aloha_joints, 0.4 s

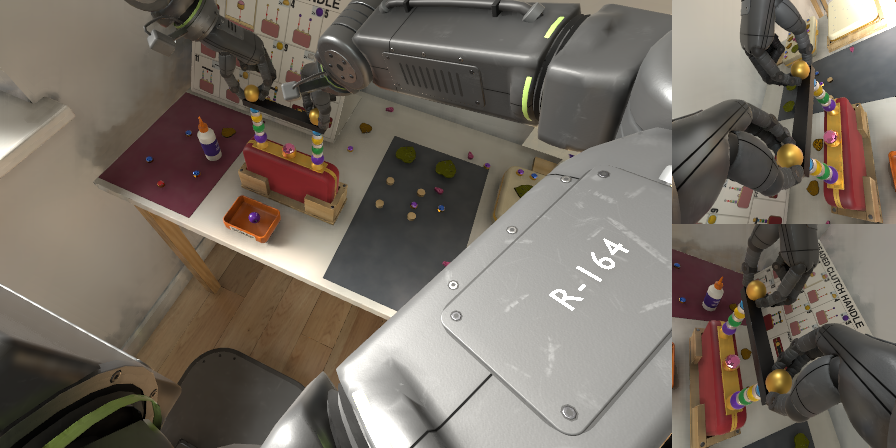R joints 106 32 -117 104 79 -36 34, 529 -33 254, -1 -1 -100, 69 73 -1, 17, tips 11 24 103, 20 54 105, 5 54 104, -8 34 53, -18 33 47. L joints 103 43 -113 104 93 -38 5, 530 91 253, -1 1 -100, -57 82 1, 17, tips 14 -25 104, 20 -56 105, 5 -54 104, -8 -34 52, -17 -33 47. Torso joints 788. Base. Camera 149 -220 644, 47 17 -87, 41 -91 4
[1.793, 0.748, -1.974, 1.811, 1.619, -0.656, 0.082, 0.21, 0.014, -0.025, 0.104, 0.020, -0.056, 0.105, 0.005, -0.054, 0.104, -0.008, -0.034, 0.052, -0.017, -0.033, 0.047, 1.857, 0.558, -2.048, 1.819, 1.378, -0.635, 0.586, 0.22, 0.011, 0.024, 0.103, 0.020, 0.054, 0.105, 0.005, 0.054, 0.104, -0.008, 0.034, 0.053, -0.018, 0.033, 0.047, 0.788, 0.000, 0.000, 0.000]

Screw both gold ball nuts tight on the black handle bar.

[1.560, 0.587, -1.667, 1.346, 2.202, -1.242, -1.300, 0.01, 0.014, -0.039, 0.100, 0.019, -0.045, 0.102, 0.005, -0.049, 0.102, -0.008, -0.034, 0.049, -0.018, -0.034, 0.044, 1.863, 0.352, -2.018, 1.861, 1.069, -1.246, 1.799, 0.03, 0.014, 0.039, 0.099, 0.019, 0.046, 0.103, 0.005, 0.047, 0.102, -0.008, 0.034, 0.050, -0.018, 0.033, 0.045, 0.787, 0.000, 0.000, 0.000]
